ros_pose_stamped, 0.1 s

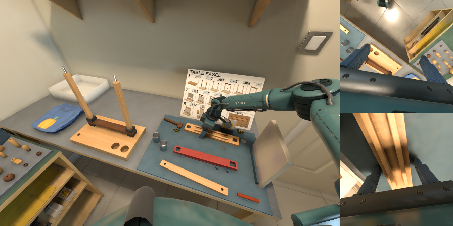R 553 -278 23, 11 18 -98, -84 54 0, 76. L 290 300 409, 0 0 -100, 0 100 0, 110. Base. Camera 112 -14 576, 74 -13 -66, -17 -99 0
right_pose: {position: {x: 0.5525, y: -0.2782, z: 0.0226}, orientation: {x: -0.479, y: 0.872, z: 0.050, w: 0.092}}
right_gripper: {position: 0.0756}
left_pose: {position: {x: 0.2903, y: 0.3004, z: 0.4092}, orientation: {x: -0.001, y: 1.000, z: 0.000, w: 0.000}}
left_gripper: {position: 0.1100}
base: {forward: 0.0000, left: 0.0000, turn_left: 0.000}

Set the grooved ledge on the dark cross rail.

right_pose: {position: {x: 0.5524, y: -0.2785, z: 0.0228}, orientation: {x: -0.479, y: 0.872, z: 0.050, w: 0.092}}
right_gripper: {position: 0.0356}
base: {forward: 0.0000, left: 0.0001, turn_left: 0.000}
